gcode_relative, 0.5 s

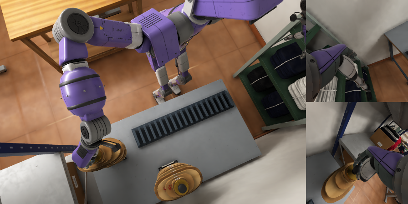R 280 -631 424, 1 -1 -100, 23 -97 1, 18, tips 1 31 122, 25 59 124, 6 69 125, -10 43 56. L 367 428 322, 0 0 -100, -100 0 0, 96, tips 15 12 123, 21 -106 124, 4 -106 125, -13 -107 122. Base. Camera 382 -423 1187, -20 13 -97, 55 83 0

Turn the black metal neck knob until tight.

T1 G91 G1 X-0.2 Y-0.3 Z-0.7 A0.1 B0.3 C3.1 S21.5
T1 M100 (thumb) -28.0 -38.9 18.3
T1 M100 (index) 4.5 13.6 4.7
T1 M100 (middle) 0.1 25.5 10.0
M100 (base) -0.2 -0.1 0.0
